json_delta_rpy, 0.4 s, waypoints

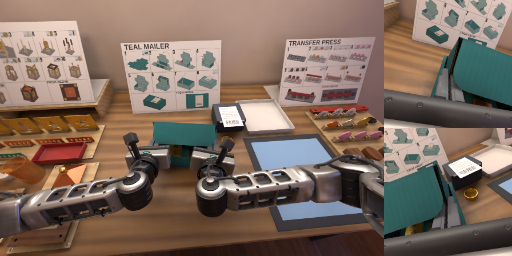R 425 -46 927, 92 -8 -37, -12 -99 -8, 2. L 429 135 928, 93 3 -37, 6 -100 7, 2. Base. Head 3 48. Camera 118 4 1337, 67 4 -74, 5 -100 0

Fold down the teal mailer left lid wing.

{"right": {"position": {"x": 0.1, "y": 0.0, "z": -0.7}, "rotation": {"roll": 0.0, "pitch": 0.4, "yaw": -0.1}, "grip": 0.00}, "left": {"position": {"x": -3.0, "y": -0.2, "z": -0.1}, "rotation": {"roll": -0.1, "pitch": 0.4, "yaw": 0.1}, "grip": 0.13}, "head": {"pan": 0.1, "tilt": 0.0}}
